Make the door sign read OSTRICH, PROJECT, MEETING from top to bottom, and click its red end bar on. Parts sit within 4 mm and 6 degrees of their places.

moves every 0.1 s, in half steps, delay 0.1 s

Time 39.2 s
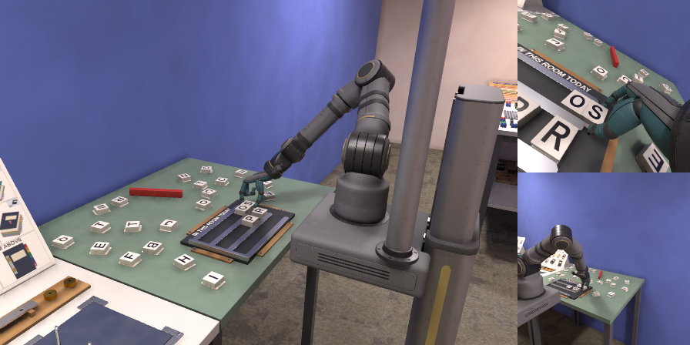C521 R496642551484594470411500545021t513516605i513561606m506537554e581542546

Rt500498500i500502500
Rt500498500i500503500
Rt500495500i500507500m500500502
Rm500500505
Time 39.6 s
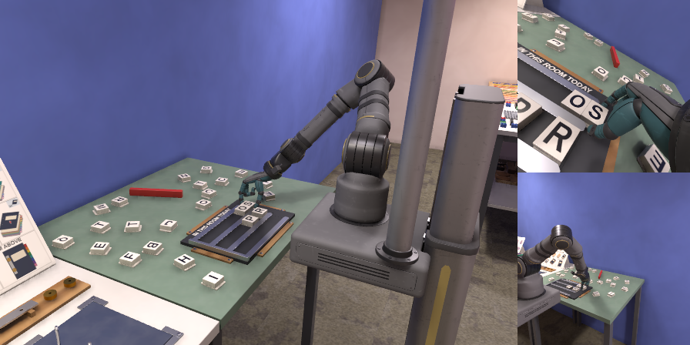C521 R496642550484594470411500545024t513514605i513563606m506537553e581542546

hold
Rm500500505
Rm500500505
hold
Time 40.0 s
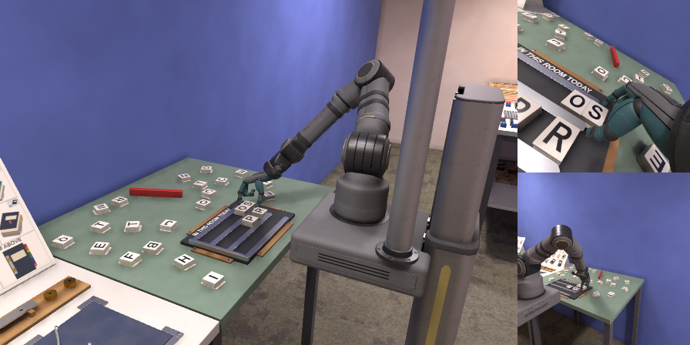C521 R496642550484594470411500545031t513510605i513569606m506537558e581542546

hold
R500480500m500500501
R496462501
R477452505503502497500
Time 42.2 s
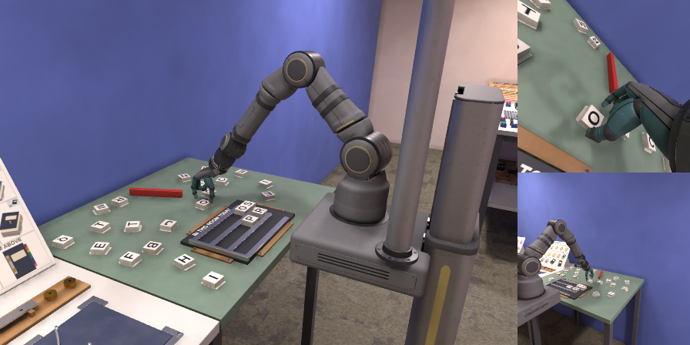C521 R459639554500600500415500552031t513509605i513569606m506537562e529533519

hold
hold
hold
R500512500
R500522502500502500500t500503500i500498500e499514521
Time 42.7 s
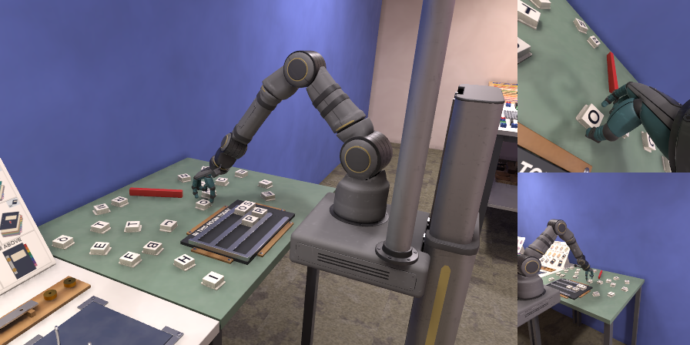C521 R460639554500600500415500552031t513509605i513569606m506537562e530533520

R500528502t500505500i500496500e497518525
R500522502t500505500i500495500e499516523
R500514500t500504500i500495500e500510516
R500508500t500504500i500495500e500506510
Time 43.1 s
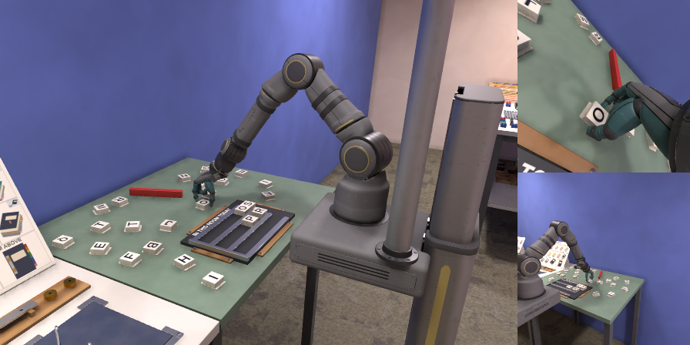C521 R460644554500600500415500553025t513514605i513565606m506537562e529536524

Rt500500499i500498500e499504504
R500498500t500511498i501488498m500500499
R500480500t502521495i503478494m500500497
R502462500500502500500t503528492i504472490
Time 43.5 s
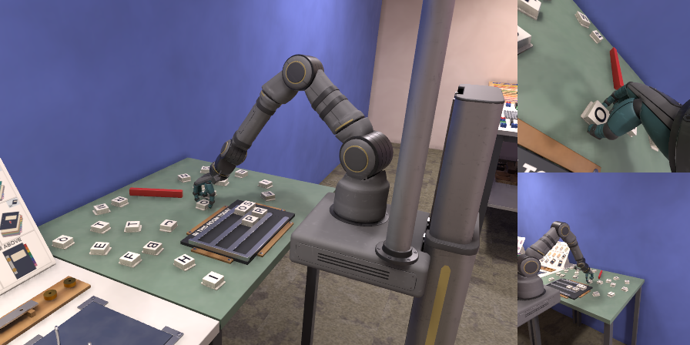C521 R460644554500600500415500553021t513516604i513561606m506537562e529536524

R518454500500516498500t502524493i503477492m500500497
R540454495500534498500t502521495i502480494m500500497
R572460492500560500500t502516497i501484496e503458393
R594464491500582502500t501511498i500489498m500500497e521456411
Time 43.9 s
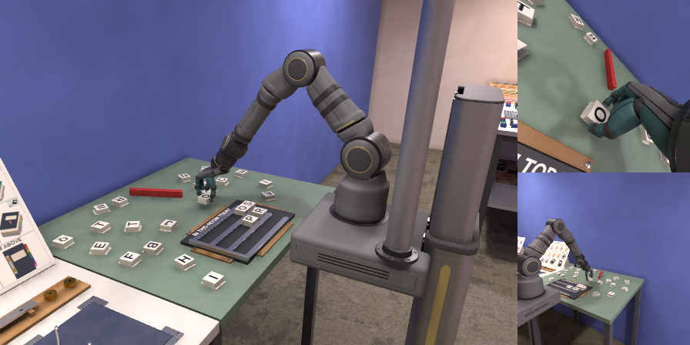C521 R462638554501600500419501559018t513517604i513560605m506537558e529531515

R604478497500598502500t501508499i500493499
R601492502500606498500t500506499i500494499m500500498
R608502498499608496500t501505499i501495499
R621502489499608496500t500504499i500496499m500500501
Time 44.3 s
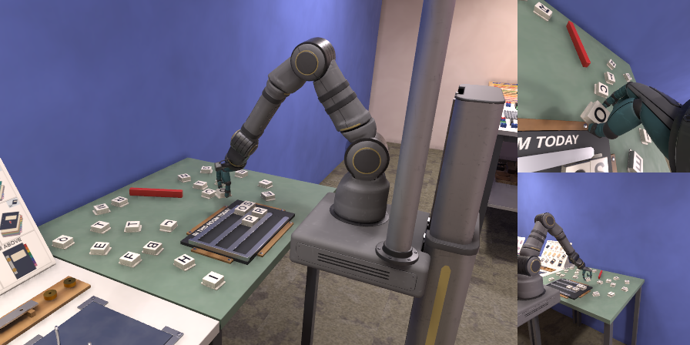C521 R478633553498600500459499591020t513516605i512561606m506537555e533525504

R637504481500604498500t500503499i500497499m500500502
R643508478500600498500i500496499m500500503
R621514481500582498500t500508499i501493499
R591520486499560496500t501513498i502488498m499500500
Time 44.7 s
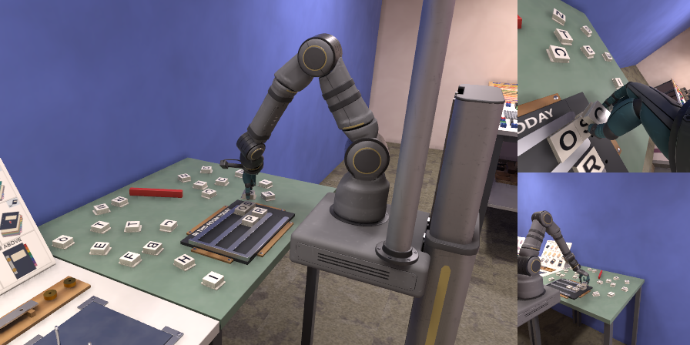C521 R502634551498600500525500597020t513516604i512561605m506537557e537522502

R552516493499534496500t502520496i503481495m500500498
R524510497500516498500
Rt501515497i502484496m500500498
Rt500511498i501488497m500500498
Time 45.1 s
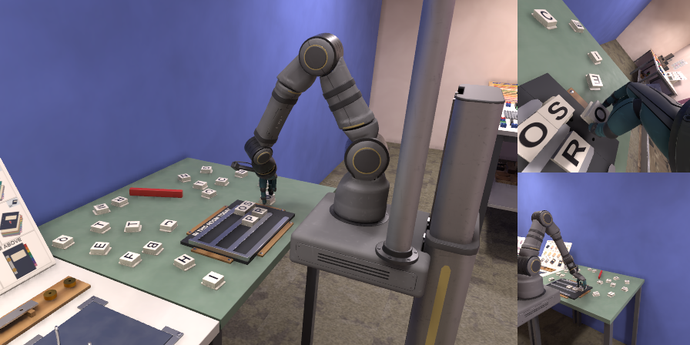C521 R511636549499600500544500590018t513518604i513561605m505537555e537523502

Rt500508498i501491498
R500500502500500498500t500505499i501494499
R500512502t500504499i501495499
R502526502i500496500m500500501
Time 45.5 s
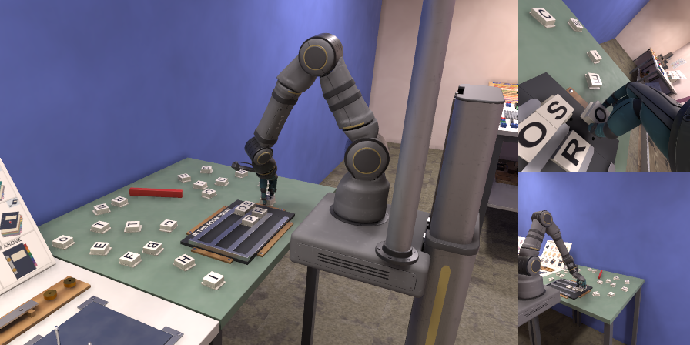C521 R511637549500600500544500590020t513516604i513561605m505537554e536523502

R502532500t500502500i500498500
R499528496t500501500i499500500m500500499
R496516491t500499500i500501500m500500499
R493506485t500498500i500502500
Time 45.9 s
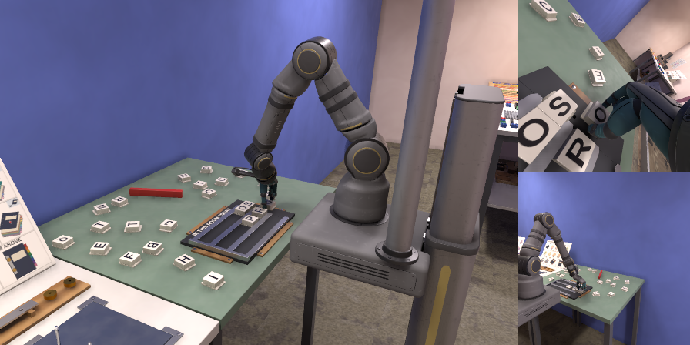C521 R511641549500600500544500590021t513515604i512562606m505537554e532526503

R486498476t500497500i500502500
R483496469t500495500i500505500m500500501
R479498462t500495500i500506500m500499505
R478500458m500499506
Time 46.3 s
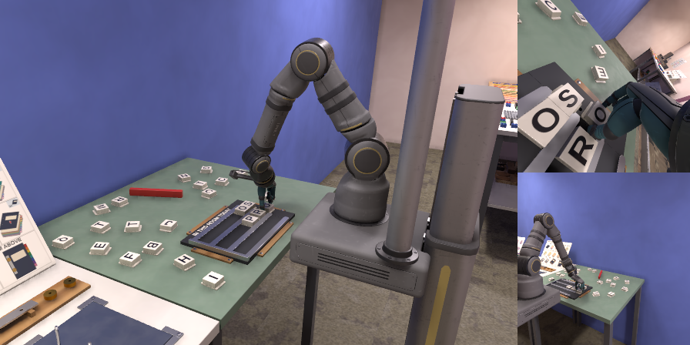C521 R509641544500600500544500590027t513512604i512566606m505537554e532525501

R478500456i501502500m500500505e491504479
R478500458m500501504
R485500471
R493500485m500500502
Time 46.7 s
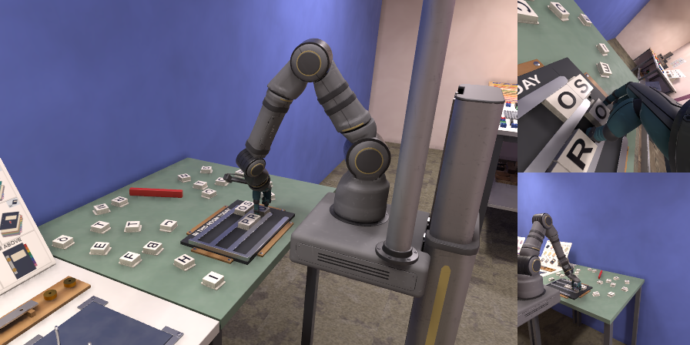C521 R506642538500600500544500590031t513509604i513569606m505536560e531526499

hold
hold
hold
R500480502
R496462501500498500500
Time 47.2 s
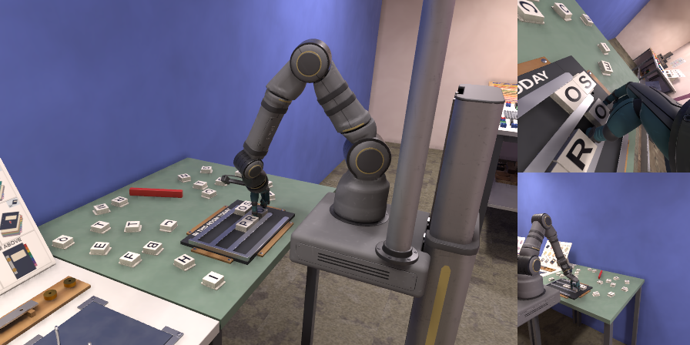C521 R505642536500600500544500590031t513509604i513569606m505536562e531526498

R477454497500488500500
R453460492500472498500
R414476484500448498500
R382488477500426500500
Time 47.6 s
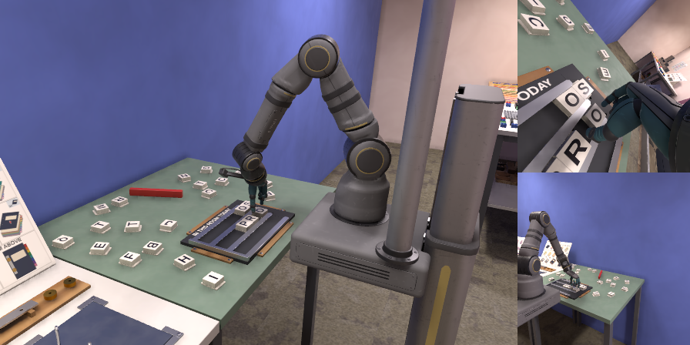C521 R502635535500600500539500592031t513509604i513569606m505536562e535523498

R366498471500410500500
R367500464500404502500
R379500462500398502500
R386500458500396502500
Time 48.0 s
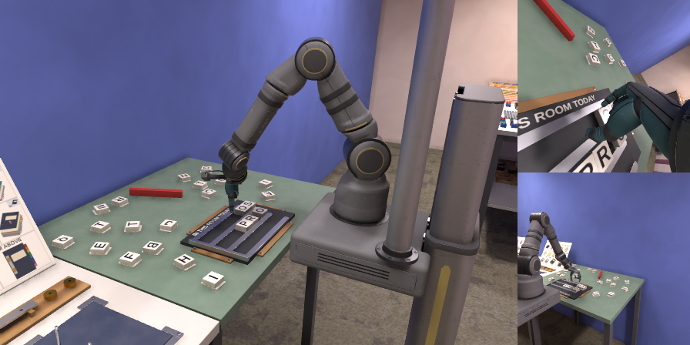C521 R481634531501600500493500600031t513509604i513569606m505536562e532525497

R384500458500392500500
R374502459498392500500e473522506
R367508462498392500500
R367518464498396502500
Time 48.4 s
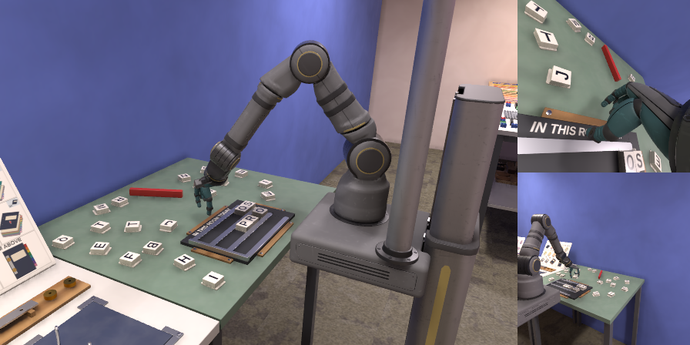C521 R461634523501600501437500578031t513509604i513569606m505536562e529527497

R389524472498414502500
R418528482498436502500
R453518490498464502500
hold
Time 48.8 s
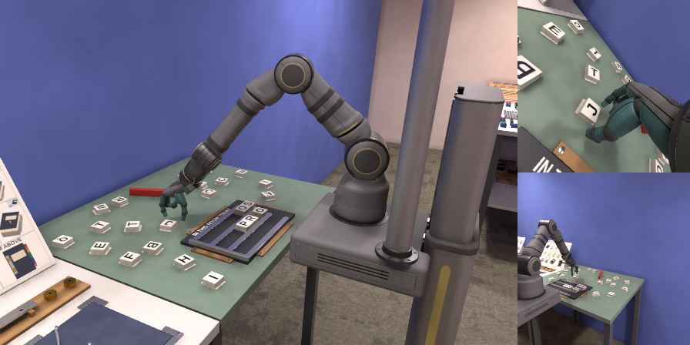C521 R441639517501600501405501532031t513509604i513569606m505536562e520536505

hold
R498498502498500502500
hold
hold
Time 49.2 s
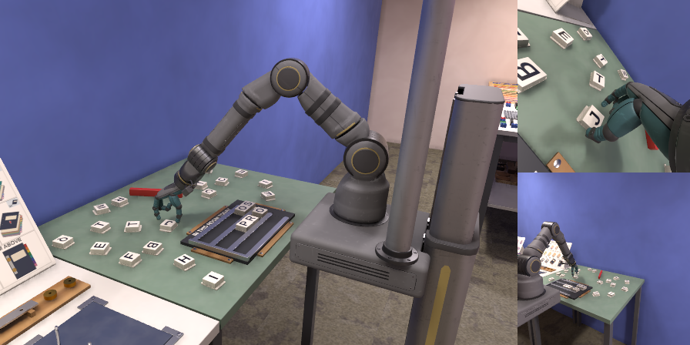C521 R439639517500600501404500528031t513509604i513569606m505536562e520537505

hold
R502512502
R505524503500502498500t500503500i500498499
R505530503t500505500i500496499e486514491
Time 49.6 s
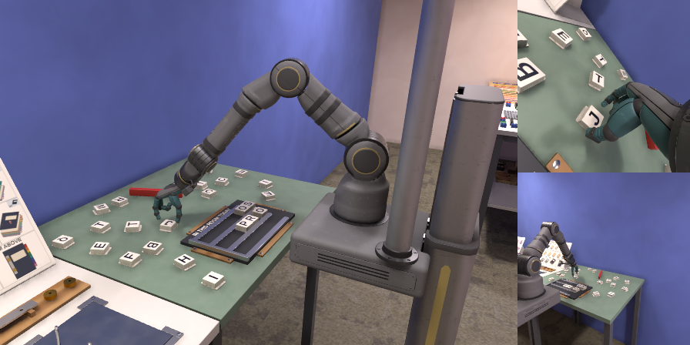C521 R439639517500600500404499529031t513509604i513569606m505536562e520537504

R503524503t500505500i500495500
R500514502t500505500i500496500
R498508502t500504500i500495500
Rt500501500i500499500e498502500
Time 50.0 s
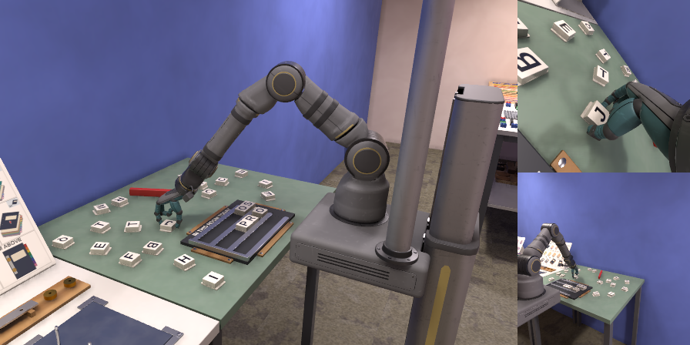C521 R440644517501600500404501529023t513514604i513564605m505536562e517539503

R502500502t501511498i501489498e497500488
R502484502t502527492i503474492m500500498e497494439
R505464503500502500500t504539483i505463482m500500497e502490399
R521448510500516500500t503535486i505466485e515480392
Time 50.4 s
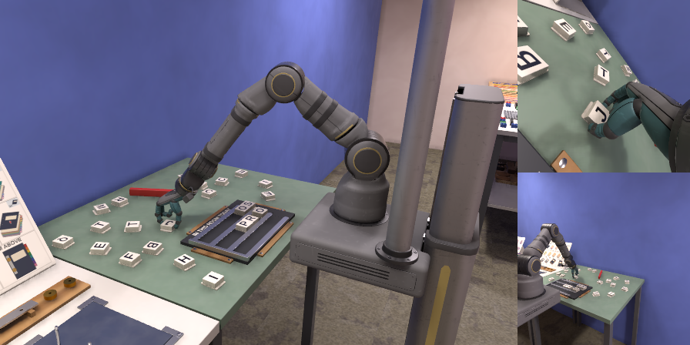C521 R440644518501600500404501530018t513517604i513560605m505536562e517539501

R548448520500534500500t503531489i504469488m500500497e527476402
R591460539500562500500t503525492i503474491e539480389
R623472554500584500500t502519495i501481495m500500497e539508354
R642480567500600500500t502514497i500486497e532548331
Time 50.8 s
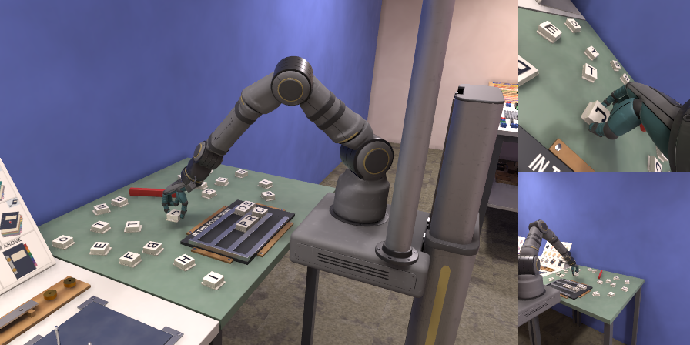C521 R446636520501600500410501544018t512518604i515560605m505537558e521535484

R643486572502608500500t502510498i499490498m500500497
R633490581502612500500t502507499i501492499
R624494585504614499500t501505499i500494499
R629496582504610499500t500504499i500495499m500501500
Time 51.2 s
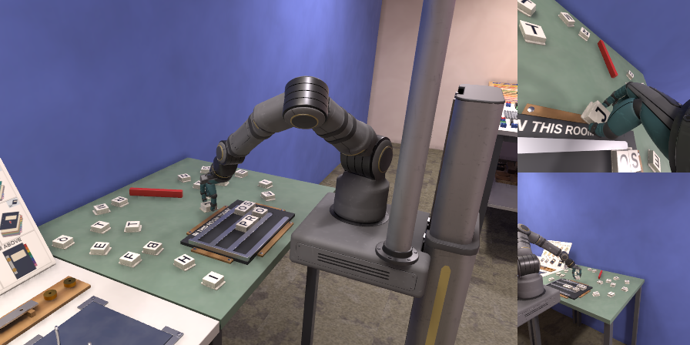C521 R470634531500600498451502587019t513517604i513561605m505537555e525546458

R645500572503604497500i500496499m500500501e484592467
R657504561502596498500m500500502e484570485
R657510551502588498500t500509499i501492499m500500501
R630516539500570498500t501514498i502486497
